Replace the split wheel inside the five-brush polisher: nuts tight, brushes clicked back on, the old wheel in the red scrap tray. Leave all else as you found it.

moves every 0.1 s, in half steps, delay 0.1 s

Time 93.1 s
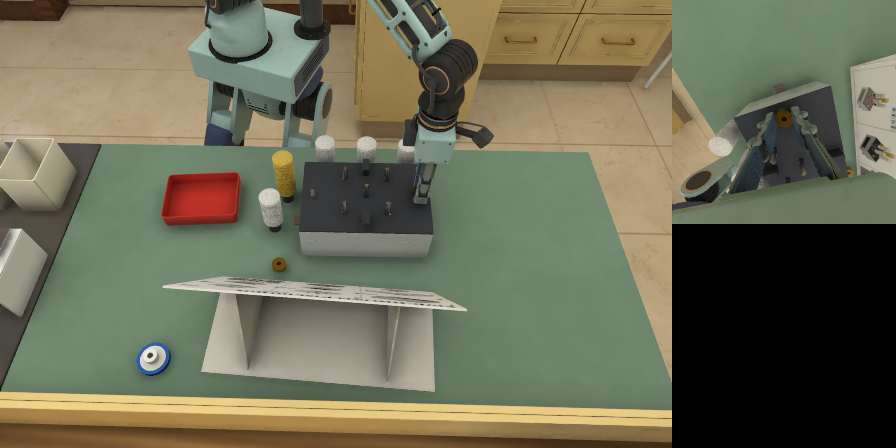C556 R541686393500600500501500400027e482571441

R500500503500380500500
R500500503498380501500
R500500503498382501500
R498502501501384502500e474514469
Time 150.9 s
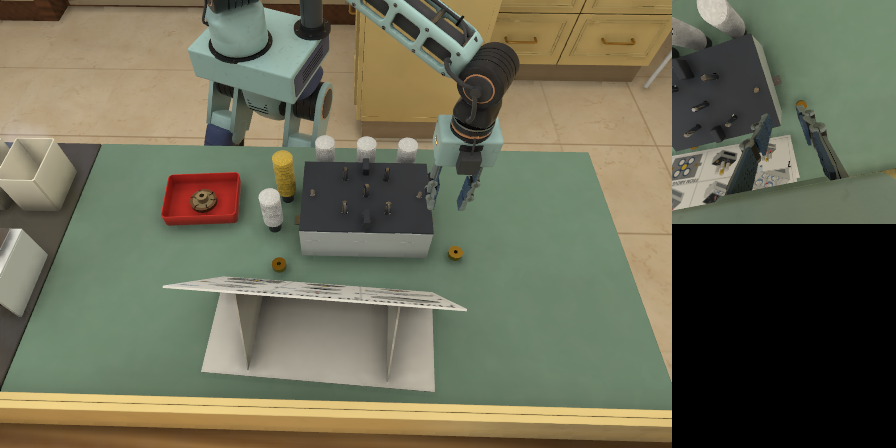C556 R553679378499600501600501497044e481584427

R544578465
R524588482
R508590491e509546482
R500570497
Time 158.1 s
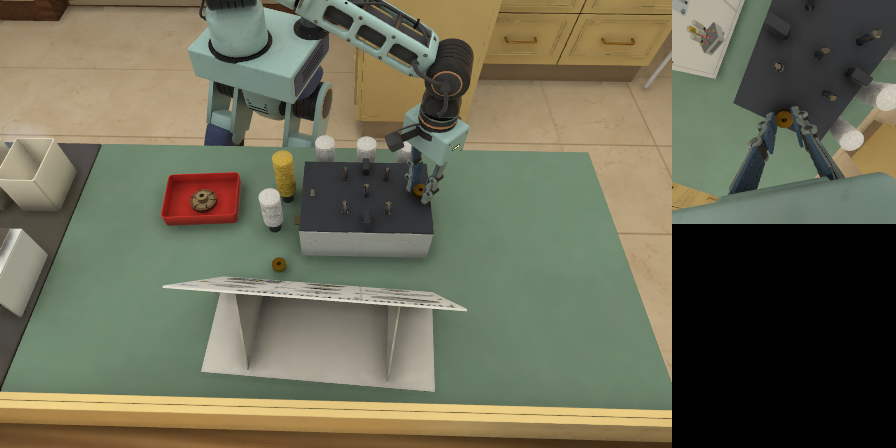C556 R541686393500600500443499582027e463584418

R503502500499616498500
R503502497499614498500
R503502497499614498500e519482523
R503502497499612498500
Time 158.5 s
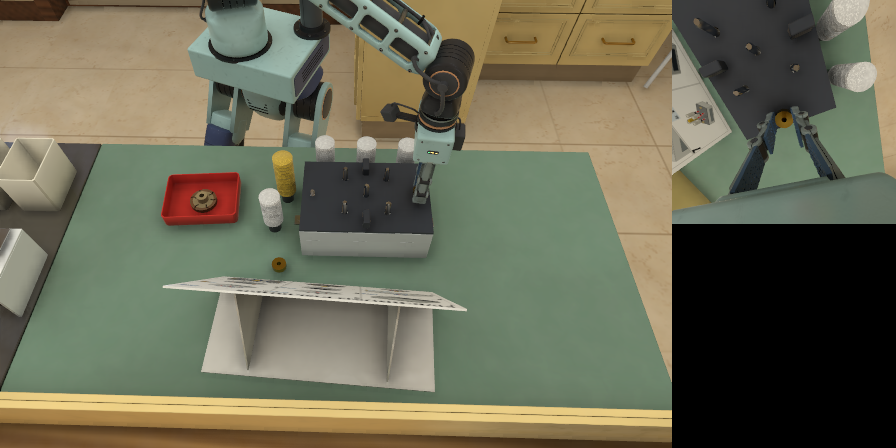C556 R541686393500600501515499599027e468579424

R503502497499616498500
R503502497499616498500
R503502497499614498500
R503502497497614500500
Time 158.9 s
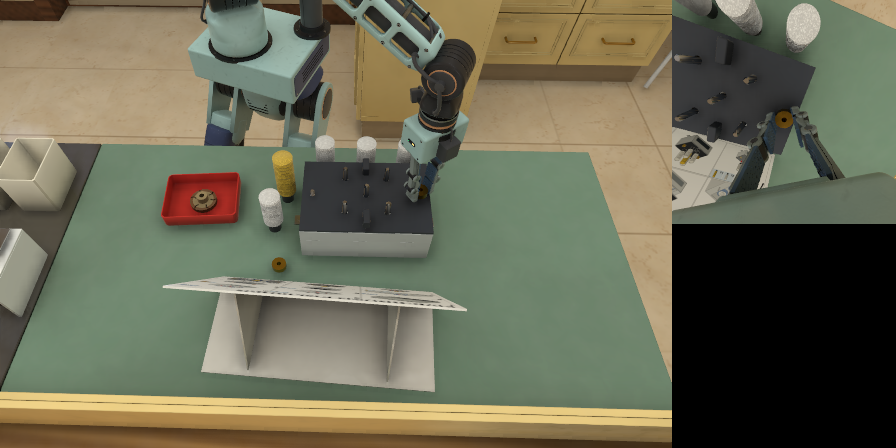C556 R541686393500600501590500543027e472576429

R503502497497614500500e521490522
R503500497499616498500
R503500497499614498500
R503500497499614498500
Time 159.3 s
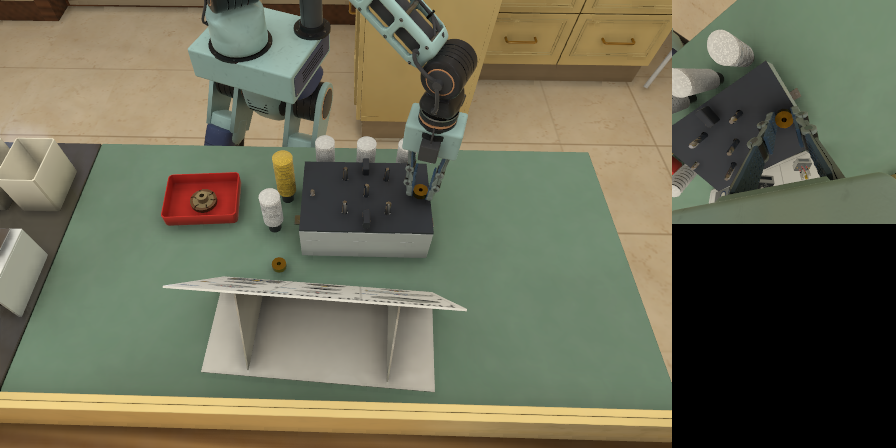C556 R541686393500600501591500459027e477573434

R503500497499616498500
R502500499499614498500
R502500499499614498500
R502500499500608500500
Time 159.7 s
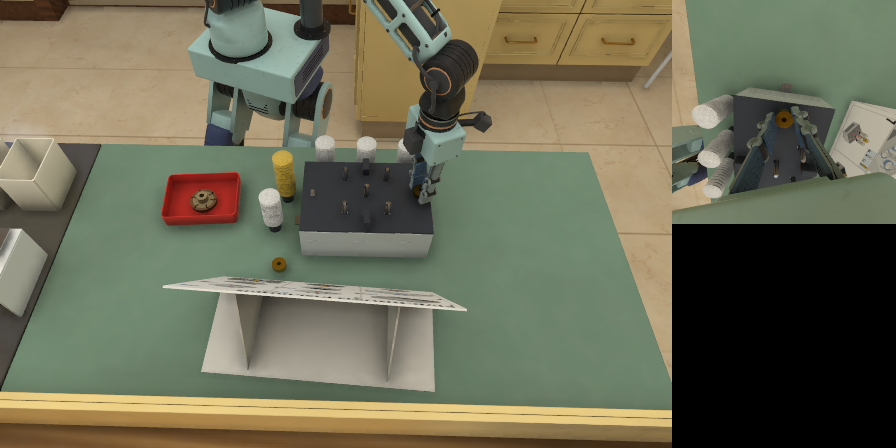C556 R541686393500600501537500407027e482571440

R502500499500586500500
R503500500499558498511
R503500500500530500500
R501500502500510500500
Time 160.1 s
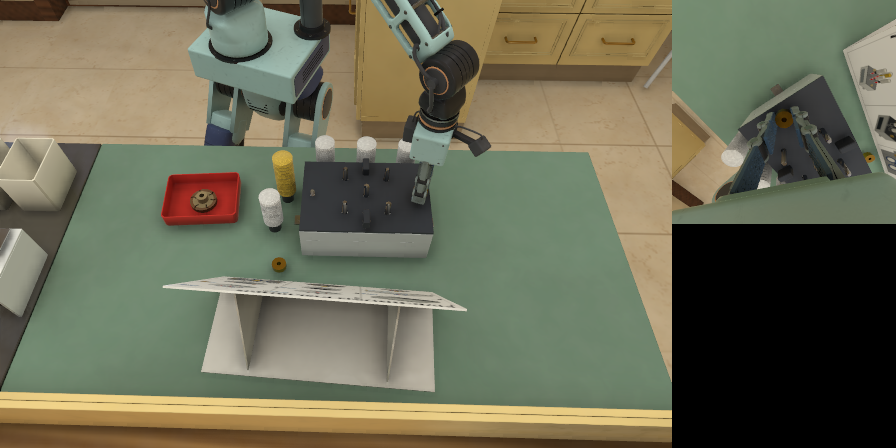C556 R541686393500600500462500407028e486571444

hold
R497500500500490500500
R500500500498450501500
R500502500498408501500
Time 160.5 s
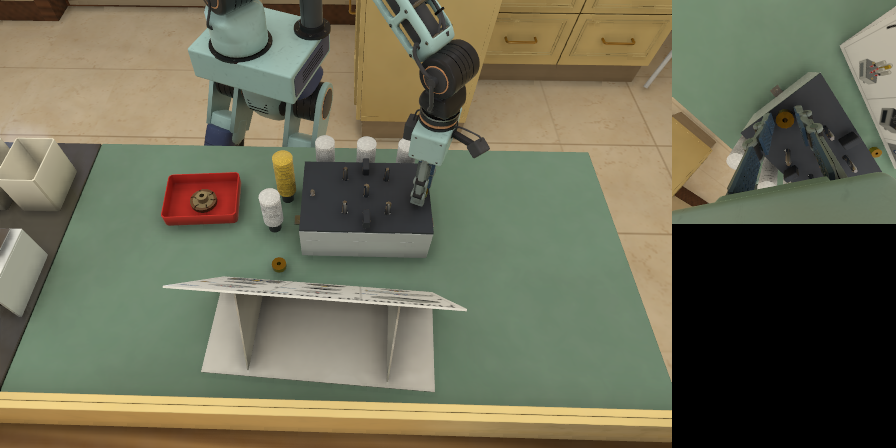C556 R542686393500600500461500408038e486571444

R500502500500388500500e473504471
R499500498501384502500
R499500498500384500500
R500500500500384500500
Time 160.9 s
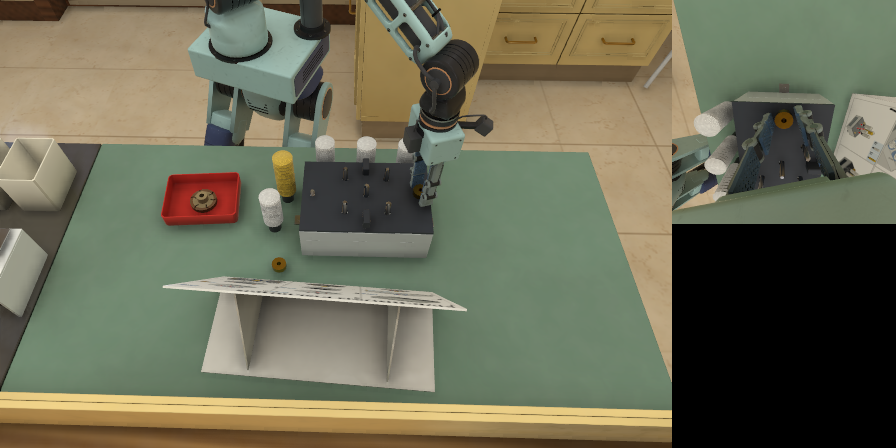C556 R541686393500600500537500407038e482572439

R499500498500386500500
R500500500500384500500
R500502500500384500500
R500500500500384503500e475514471
